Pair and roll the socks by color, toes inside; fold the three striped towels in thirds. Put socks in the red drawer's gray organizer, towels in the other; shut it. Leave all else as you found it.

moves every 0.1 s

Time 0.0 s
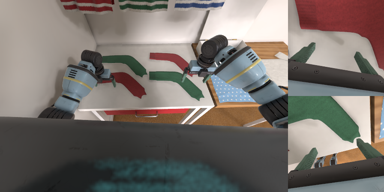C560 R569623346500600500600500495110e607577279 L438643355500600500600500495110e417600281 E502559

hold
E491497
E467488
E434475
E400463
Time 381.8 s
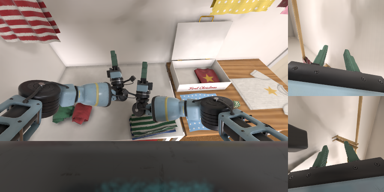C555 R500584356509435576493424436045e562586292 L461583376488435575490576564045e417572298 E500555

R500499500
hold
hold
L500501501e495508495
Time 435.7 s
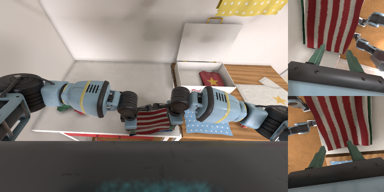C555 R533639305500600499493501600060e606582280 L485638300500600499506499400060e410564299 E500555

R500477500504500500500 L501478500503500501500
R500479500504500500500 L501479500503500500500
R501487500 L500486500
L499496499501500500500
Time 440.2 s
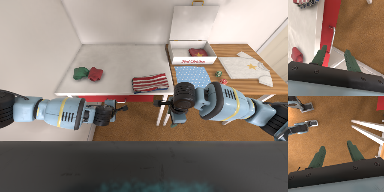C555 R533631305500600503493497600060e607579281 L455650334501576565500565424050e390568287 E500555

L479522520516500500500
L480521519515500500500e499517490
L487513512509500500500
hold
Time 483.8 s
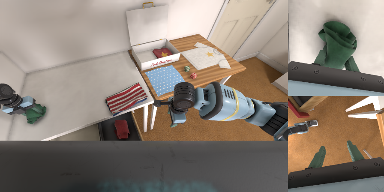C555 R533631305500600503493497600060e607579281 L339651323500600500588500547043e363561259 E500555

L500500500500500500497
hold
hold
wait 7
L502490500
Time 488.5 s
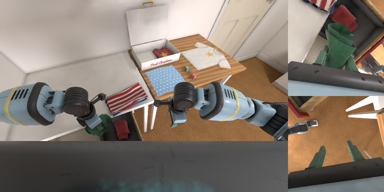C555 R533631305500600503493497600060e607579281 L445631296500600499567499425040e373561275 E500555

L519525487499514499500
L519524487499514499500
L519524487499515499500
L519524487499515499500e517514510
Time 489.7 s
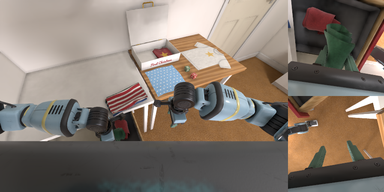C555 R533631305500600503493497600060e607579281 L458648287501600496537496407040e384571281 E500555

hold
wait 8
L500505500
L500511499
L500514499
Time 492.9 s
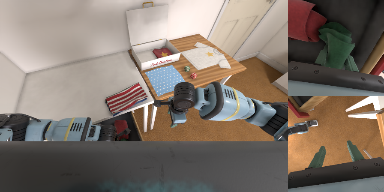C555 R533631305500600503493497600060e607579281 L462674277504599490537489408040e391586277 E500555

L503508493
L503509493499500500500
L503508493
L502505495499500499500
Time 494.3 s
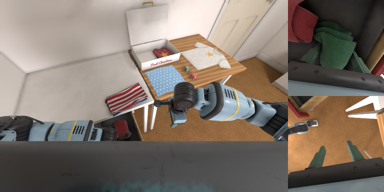C555 R533631305500600503493497600060e607579281 L463677274504599489537488408082e392588276 E500555

L499497502
hold
L500500501
hold
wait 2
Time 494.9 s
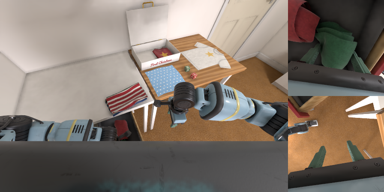C555 R533631305500600503493497600060e607579281 L463676274504599489537488408082e392588276 E500555

L499487502501500500500
L499474503502499501500
L499468504502499501500
L499469504502500501500e493485506
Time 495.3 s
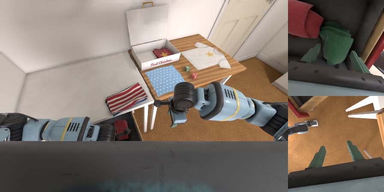C555 R533631305500600503493497600060e607579281 L463667276504600491537490408082e389584277 E500555

L496471506502500501500e493483506
L494473508502500501500
L493474509502500501500
L493475509502500501500
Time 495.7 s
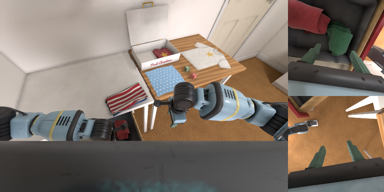C555 R533631305500600503493497600060e607579281 L460655279502600494537494407082e386578279 E500555

L494474510503500501500
L494474510503500501500
L494474509502500501500
L494476509502500501500
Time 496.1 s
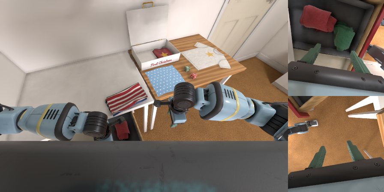C555 R533631305500600503493497600060e607579281 L458644283501600498537498407082e382571280 E500555

L496486505502500501500
L498495502
hold
hold
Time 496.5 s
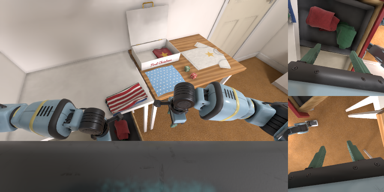C555 R533631305500600503493497600060e607579281 L457640284500600500537500407082e381569280 E500555

L502498510500493500508
L503495520500486500500
L503493524499484500500e505495508
L503493524499484500500e505494508
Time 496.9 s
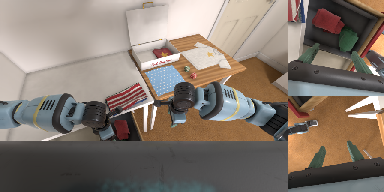C555 R533631305500600503493497600060e607579281 L457638291500600500552500414090e383568282 E500555

L503493524500483500500
L503493524501483500500
L503494523500483500500
L503493523500484500500
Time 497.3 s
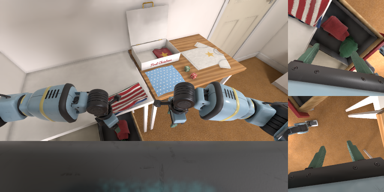C555 R533631305500600503493497600060e607579281 L459635301500600500572500430090e385567284 E500555

L503493524500484500500
L502494523500483500500
L503494523500483500500
L503493523500484500500
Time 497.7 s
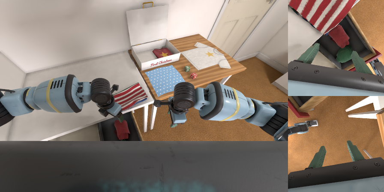C555 R533631305500600503493497600060e607579281 L460633311500600499587500450090e389567287 E500555

L502493524501484500500
L502494524501483500500e508496507
L502499522500483500500e508498507
L501504521500482500500e509502505
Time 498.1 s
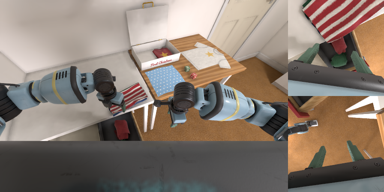C555 R533631305500600503493497600060e607579281 L461630321500600500596500473090e392566290 E500555

L500508520500482500500e508505504
L500506521501482500500e509504504
L500507520500481500500e509504504
L500506521500481500500
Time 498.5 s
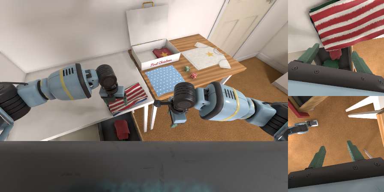C555 R533631305500600503493497600060e607579281 L462633329500600500600500497090e396568292 E500555

L500507520500482500500
L500507520501482500500
L500507520501482500500
L500507520500482500500
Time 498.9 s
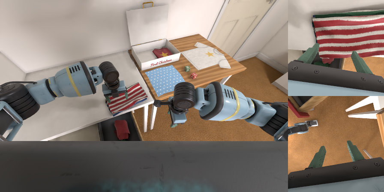C555 R533631305500600503493497600060e607579281 L462636339500600500596500528090e401570293 E500555

L501506521500481500500
L501507519501483500500
L500511514501490500500
L500515508
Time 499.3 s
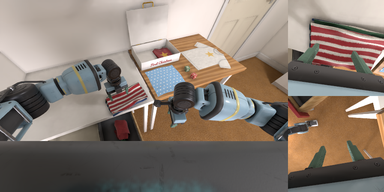C555 R533631305500600503493497600060e607579281 L462639346500600500587500549090e407572295 E500555

L499517504500499500500
L500518503
L500518503
L500518501e505504500
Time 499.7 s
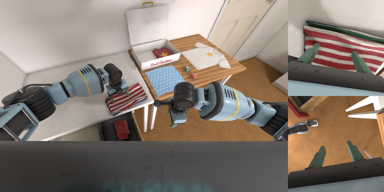C555 R533631305500600503493497600060e607579281 L462647348500600500586500550090e410575295 E500555

L500511500
L500503500
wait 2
L500502500
L499502500
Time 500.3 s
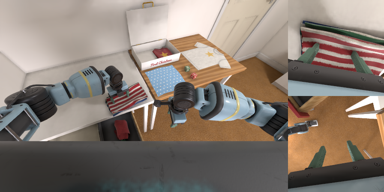C555 R533631305500600503493497600060e607579281 L462650349500600500587500550090e411576295 E500555

L493502498500502500500
L487502497500503500500
L484502496500503500500
L484502496500502500500
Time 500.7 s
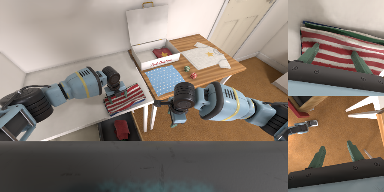C555 R533631305500600503493497600060e607579281 L458650348500600500588500547090e407575294 E500555

L484502496500502500500
L483502495500503500500
L483502495500503500500
L483502496500503500500
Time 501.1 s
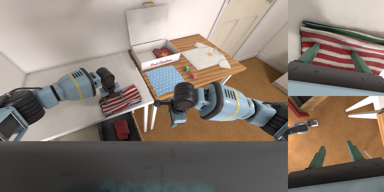C555 R533631305500600503493497600060e607579281 L452650346500600500590500544090e401575291 E500555

L484502496500503500500
L484502496499503500500
L483502495
L481502493500501500500
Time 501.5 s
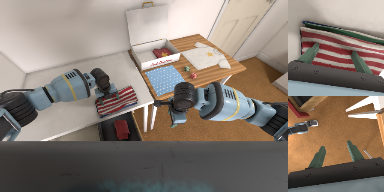C555 R533631305500600503493497600060e607579281 L445650344500600500591500541090e397575289 E500555

L481502492
L481502492
L482502492
L481502492500501500500e486495492
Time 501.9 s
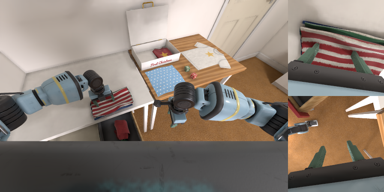C555 R533631305500600503493497600060e607579281 L438650341500600500592500540090e390574285 E500555

L481502492
L481502492
L482502492
L481502492
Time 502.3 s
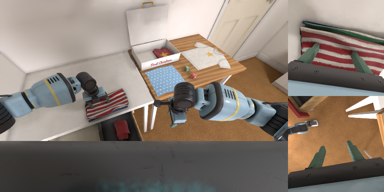C555 R533631305500600503493497600060e607579281 L431650338500600500592500539090e384572281 E500555

L481502492499501500500
L481502492
L482502492
L481502492
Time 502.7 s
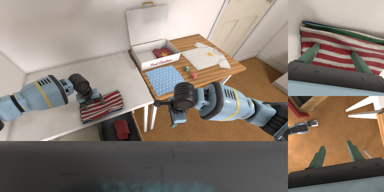C555 R533631305500600503493497600060e607579281 L423650335500600500592500539090e379571277 E500555

L481502492500501500500
L481502492
L481502492
L481502492
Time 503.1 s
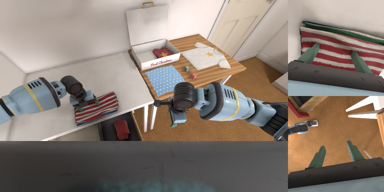C555 R533631305500600503493497600060e607579281 L416650332500600500593500538090e375570273 E500555

L481502492
L483502492
L489502495500501500500
hold
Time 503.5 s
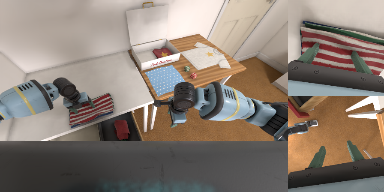C555 R533631305500600503493497600060e607579281 L409650330500600500593500537090e371568269 E500555

hold
hold
hold
Le501507497
Le502514494
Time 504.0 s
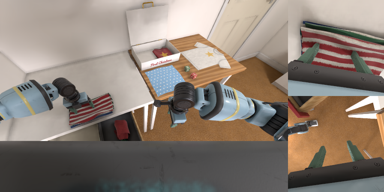C555 R533631305500600503493497600060e607579281 L409650330500600500593500537090e371569268 E500555

L500503499e503517492
Le503517492
L499503499e504517492
L499503498499500500500e505518492
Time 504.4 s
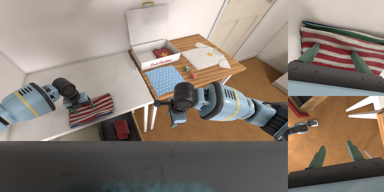C555 R533631305500600503493497600060e607579281 L409650330500600501593500537090e372576265 E500555

Le506518492
Le507519492
Le507519492
L500503498e508518492
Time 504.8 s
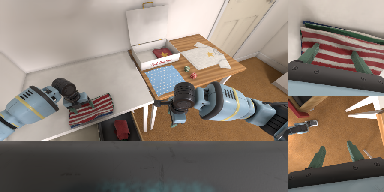C555 R533631305500600503493497600060e607579281 L409650330500600500593500537090e375583262 E500555

Le506513494
hold
hold
hold
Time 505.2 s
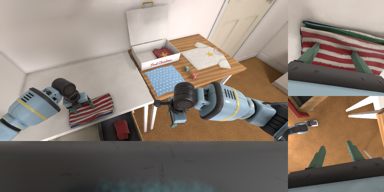C555 R533631305500600503493497600060e607579281 L409650330500600500593500537090e377586261 E500555

L494503496
L488503494
L485503493
L484503493
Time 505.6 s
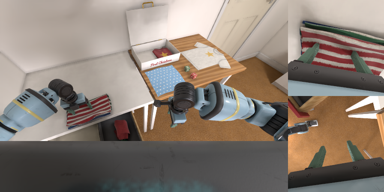C555 R533631305500600503493497600060e607579281 L406650328500600500593500537090e375585259 E500555

L485503493
L485503493
L485503493
L484503492
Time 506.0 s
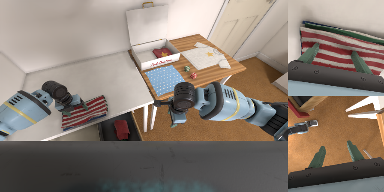C555 R533631305500600503493497600060e607579281 L400650326500600500593500537090e371583255 E500555

L484503492
L484503493
L485503493500501500500
L485503493
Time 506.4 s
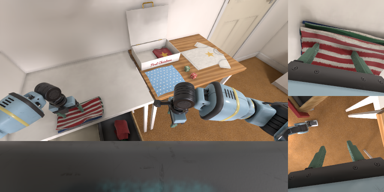C555 R533631305500600503493497600060e607579281 L394650323500600500593500536090e368581252 E500555

L485503493
L485503493
L484503493
L484503493
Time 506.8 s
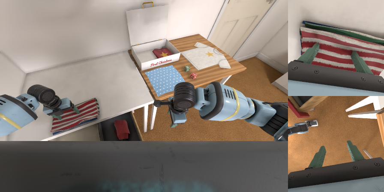C555 R533631305500600503493497600060e607579281 L388650321500600500593500536090e366578249 E500555

L484503493
L486503492
L488503491499501500500
L491503490
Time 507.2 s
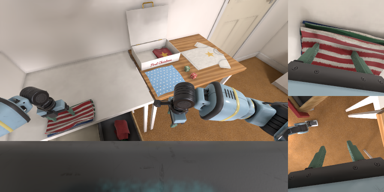C555 R533631305500600503493497600060e607579281 L383650318500600500593500536090e363576246 E500555

L493503490
L494503489
L494503489
L494503488
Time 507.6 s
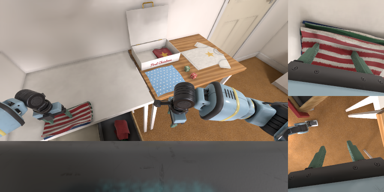C555 R533631305500600503493497600060e607579281 L380650314500600500594500535090e361573243 E500555

L497503487
L501503485
L504503484
L504503485
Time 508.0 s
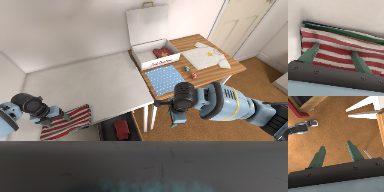C555 R533631305500600503493497600060e607579281 L380650309500600500594500535090e359570239 E500555

L503503490
hold
hold
hold
hold
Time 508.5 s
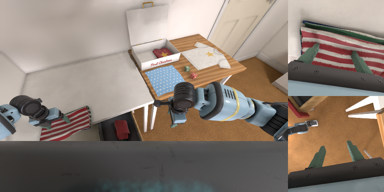C555 R533631305500600503493497600060e607579281 L380650307500600500594500535090e358568238 E500555

L501487499500500500470
L503473502500501500500
L511471512500506500500
L521478519499512499500
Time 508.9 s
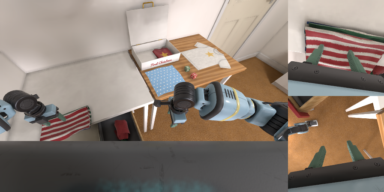C555 R533631305500600503493497600060e607579281 L382642308500600500595500532060e358566239 E500555

L526482523500514499500
L526483524500514500500
L527483523500515500500
L527484523500515500500
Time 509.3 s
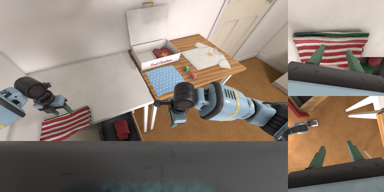C555 R533631305500600503493497600060e607579281 L394634318500600500599500511060e363572248 E500555

L527489520499515498500
L527495517498516496500
L526498515498517495500
L527498514498517495500
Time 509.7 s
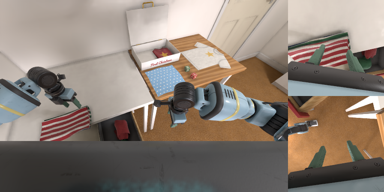C555 R533631305500600503493497600060e607579281 L404631325504600498599496490060e369577258 E500555

L527498514498516495500
L527498514499516496500
L526498514498516496500
L526497514498516495500
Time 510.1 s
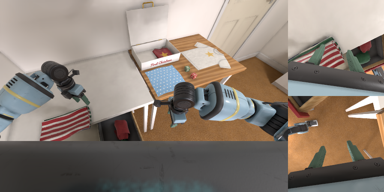C555 R533631305500600503493497600060e607579281 L417630332510599493592488464060e377580267 E500555

L526497514498517495500
L527498514498517495500
L527498515498516495500
L526498514499516496500
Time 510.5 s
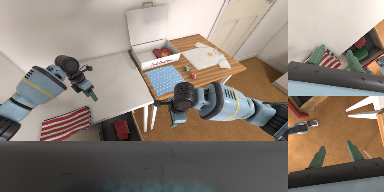C555 R533631305500600503493497600060e607579281 L427629337515598487581480445060e386581277 E500555

L526497514499516496500
L525498513499516496500
L521500512504514498500e512496512
L516501510511512501500e502498503
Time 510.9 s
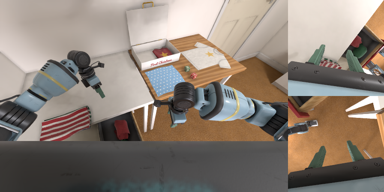C555 R533631305500600503493497600060e607579281 L438628343516597483563477426060e394580284 E500555

L513502508514511503500
L513502508515510503500
L514503508514510502500
L514502508514510502500
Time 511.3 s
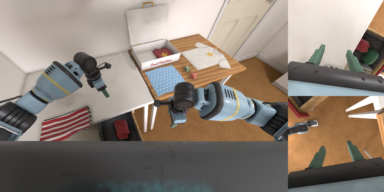C555 R533631305500600503493497600060e607579281 L444629347512599502550496414060e394581283 E500555

L514501508514511503500
L514501508514511503500
L515501509514511503500
L515501509514510502500
